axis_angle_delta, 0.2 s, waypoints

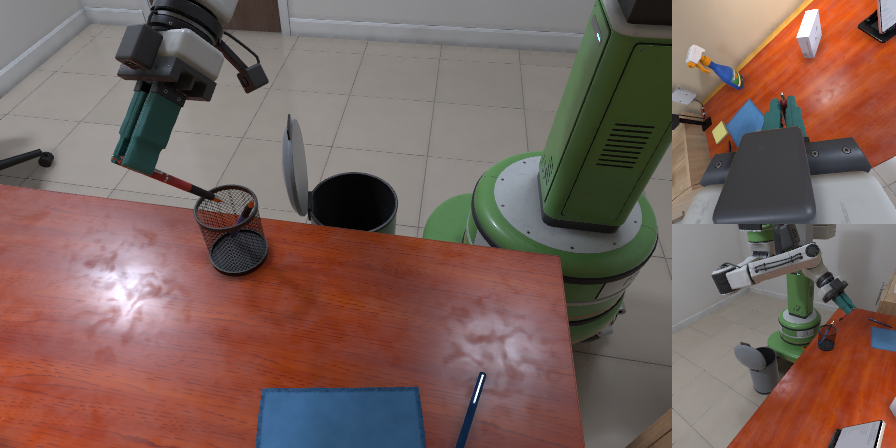R 521 547 989, 18 81 -56, 88 -39 -28, 11. Camera 245 859 1278, 17 -66 -73, -98 -21 -4

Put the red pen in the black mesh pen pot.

position: -1.7 -1.9 0.1; rotation: 0.50 -0.49 0.71 24.2; gripper: 0.0
